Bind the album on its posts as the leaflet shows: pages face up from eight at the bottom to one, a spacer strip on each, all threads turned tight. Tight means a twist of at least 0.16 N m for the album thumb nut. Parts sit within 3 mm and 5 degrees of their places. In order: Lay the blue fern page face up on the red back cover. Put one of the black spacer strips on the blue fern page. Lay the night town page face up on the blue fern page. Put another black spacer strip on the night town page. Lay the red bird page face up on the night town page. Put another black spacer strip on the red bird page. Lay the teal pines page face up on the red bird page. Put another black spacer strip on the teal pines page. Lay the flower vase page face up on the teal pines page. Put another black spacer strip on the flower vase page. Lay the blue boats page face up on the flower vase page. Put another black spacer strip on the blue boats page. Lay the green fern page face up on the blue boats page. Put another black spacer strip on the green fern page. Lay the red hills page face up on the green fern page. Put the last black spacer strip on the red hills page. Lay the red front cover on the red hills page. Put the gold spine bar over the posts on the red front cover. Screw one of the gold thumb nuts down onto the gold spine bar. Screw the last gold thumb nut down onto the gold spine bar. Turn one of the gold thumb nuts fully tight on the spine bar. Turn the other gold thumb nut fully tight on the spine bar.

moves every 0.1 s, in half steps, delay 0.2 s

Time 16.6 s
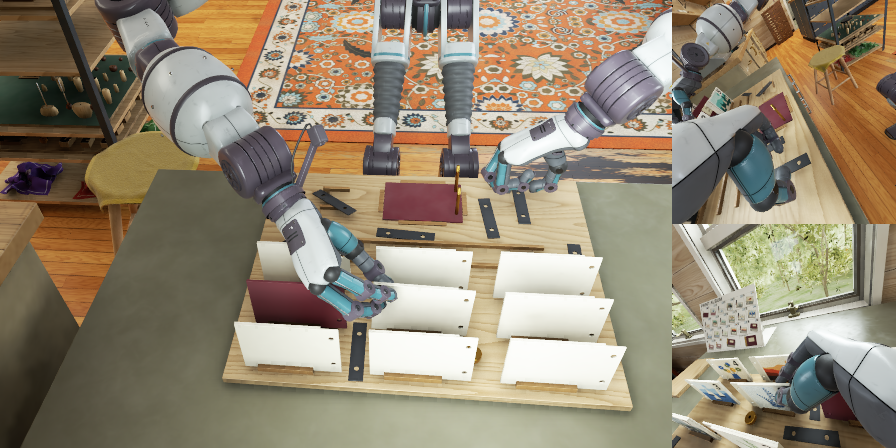C544 R506665388576565492489501401003t521545653i530568654m506569654e404619513 L571683455501600500600499499013t524465633i526418635m508446593e691607509

R504400528535500498500e494432489
R507404542547500496500t501512496
R507424555554502495500
R506452564556502497500
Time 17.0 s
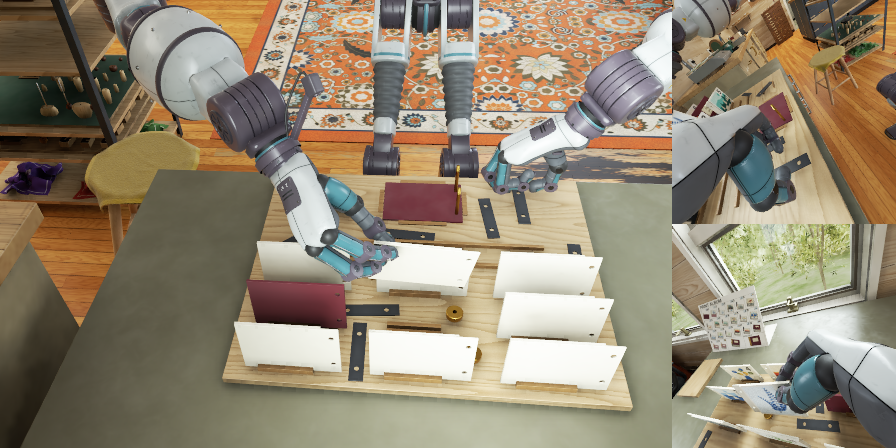C544 R507646393577564504488521403000t522548652i530568654m506568654e403609512 L571683455501600500600499499013t524465633i526418635m508446593e691607509

R507478572556500497500
R509496578556500497500
R510508579556500497500e502486495
R508516580556500497500e501492497
